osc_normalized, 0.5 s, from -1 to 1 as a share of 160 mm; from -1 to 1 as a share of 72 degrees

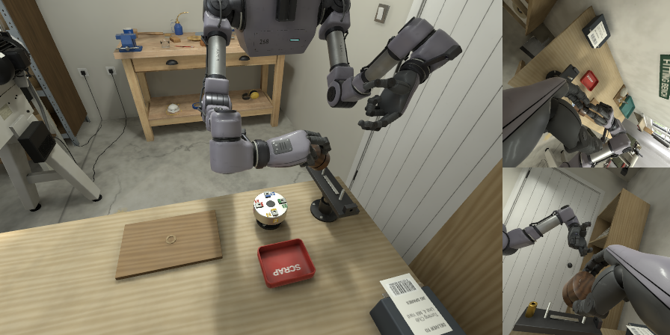R 590 -102 230, -14 75 -64, 28 65 70, 50, tips 14 14 124, 23 78 125, 5 79 125, -12 43 55, -28 40 51. L 591 19 349, 0 -100 0, -39 0 92, 68, tips 15 -5 124, 24 -88 125, 5 -88 126, -11 -40 66, -27 -38 59. Base. Camera 1016 -390 600, -73 22 -65, 28 96 2

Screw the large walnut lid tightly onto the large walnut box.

[-0.008, 0.143, 0.478, 0.398, -0.335, 0.057, 0.26, 0.000, 0.000, 0.000, 0.000, 0.000, 0.000, 0.000, 0.000, 0.000, 0.000, 0.000, 0.000, 0.000, 0.000, 0.000, 0.000, 0.000, 0.000, 0.000, 0.000, 0.000, -0.42, 0.000, 0.000, 0.000, 0.000, 0.000, 0.000, 0.000, 0.000, 0.000, 0.000, 0.000, 0.000, 0.000, 0.000, 0.000, 0.000, 0.000, 0.000]
